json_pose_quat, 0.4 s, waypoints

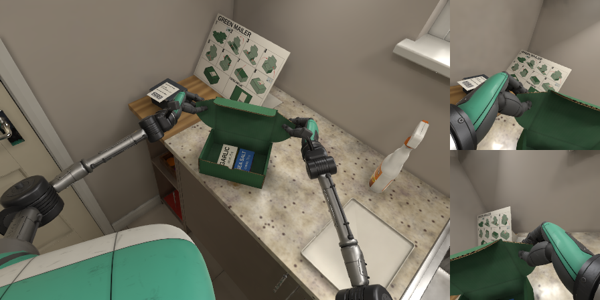R 726 -152 1096, 53 71 -46, 85 -46 26, 0, tips 15 38 124, 20 52 125, 3 50 125, -12 52 121, -28 50 109. L 729 136 1097, 57 -69 -45, -82 -48 -30, 1, tips 15 -37 124, 21 -53 125, 4 -53 125, -13 -52 122, -28 -51 109. Base. Camera 42 -91 1708, 64 13 -76, 26 -96 5
{"right": {"position": [0.726, -0.152, 1.096], "rotation": [0.162, -0.697, -0.495, -0.493], "gripper": 0.000, "thumb": [0.015, 0.038, 0.124], "index": [0.020, 0.052, 0.125], "middle": [0.003, 0.050, 0.125], "ring": [-0.012, 0.052, 0.121], "little": [-0.028, 0.050, 0.109]}, "left": {"position": [0.729, 0.136, 1.097], "rotation": [0.142, 0.697, -0.489, 0.505], "gripper": 0.001, "thumb": [0.015, -0.037, 0.124], "index": [0.021, -0.053, 0.125], "middle": [0.004, -0.053, 0.125], "ring": [-0.013, -0.052, 0.122], "little": [-0.028, -0.051, 0.109]}, "base": [0.000, 0.000, 0.000]}

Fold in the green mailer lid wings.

{"right": {"position": [0.721, -0.149, 1.096], "rotation": [0.103, -0.745, -0.418, -0.510], "thumb": [0.017, 0.055, 0.118], "index": [0.020, 0.044, 0.121], "middle": [0.004, 0.044, 0.122], "ring": [-0.012, 0.052, 0.122], "little": [-0.027, 0.051, 0.109]}, "left": {"position": [0.721, 0.135, 1.098], "rotation": [0.090, 0.745, -0.410, 0.518], "gripper": 0.000, "thumb": [0.016, -0.053, 0.118], "index": [0.021, -0.043, 0.121], "middle": [0.005, -0.050, 0.123], "ring": [-0.012, -0.048, 0.120], "little": [-0.028, -0.050, 0.109]}}
